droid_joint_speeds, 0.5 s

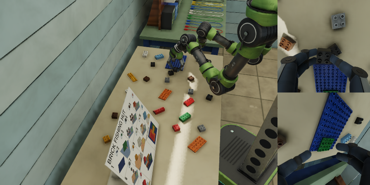R joints -20 14 99 -20 -108 -38, 607 -60 813, 55 27 -79, 39 76 52, 51, tips 0 -35 131, 12 33 132, -12 33 132. L joints -16 10 104 -23 -83 -145, 557 129 799, -3 -1 -100, 92 40 -4, 26, tips 0 21 144, 12 -22 146, -12 -22 146. Torso joints 540. Base. Camera -234 1116 1724, 57 -47 -67, -66 -75 -4

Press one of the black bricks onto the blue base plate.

[0.04, -0.31, 0.40, 0.71, 0.01, 1.54, 0.60, 0.000, 0.000, 0.000, 0.000, 0.000, 0.000, 0.000, 0.000, 0.000, -0.07, 0.47, -0.78, -0.11, 0.13, 0.37, 0.91, 0.000, 0.000, 0.000, 0.000, 0.000, 0.000, 0.000, 0.000, 0.000, 0.000, 0.000, 0.000, 0.000]
